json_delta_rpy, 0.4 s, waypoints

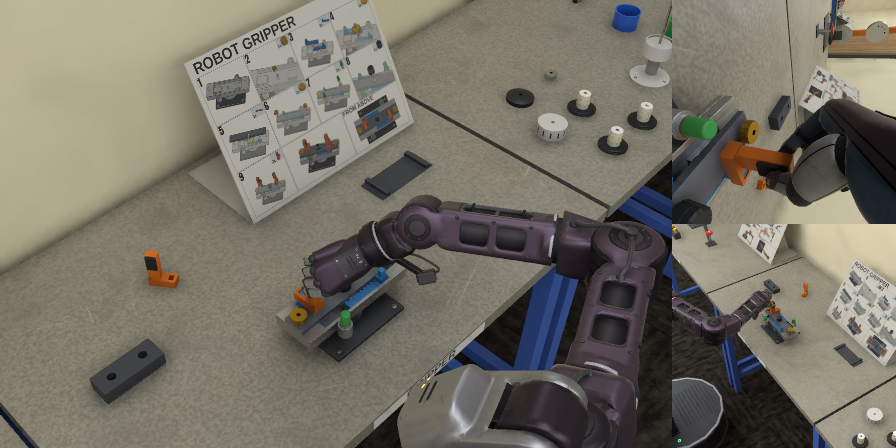R 524 -275 119, 69 -3 -72, 4 100 0, 3, tips 11 28 103, 13 51 105, 6 38 53, -9 36 47, -19 35 43. Base. Camera -63 313 1046, 49 -53 -70, -73 -68 0

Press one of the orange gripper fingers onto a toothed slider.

{"arm": {"position": {"x": 1.9, "y": -1.2, "z": -6.2}, "rotation": {"roll": -0.2, "pitch": 0.7, "yaw": 0.1}, "grip": 0.00, "thumb": {"thumb_x": 6.0, "thumb_y": 33.9, "thumb_z": -19.0}, "index": {"index_x": 7.4, "index_y": -34.4, "index_z": -21.7}, "middle": {"middle_x": 0.0, "middle_y": 0.0, "middle_z": -0.1}, "ring": {"ring_x": -0.1, "ring_y": 0.2, "ring_z": -0.2}, "little": {"little_x": 0.3, "little_y": 0.0, "little_z": -0.1}}}
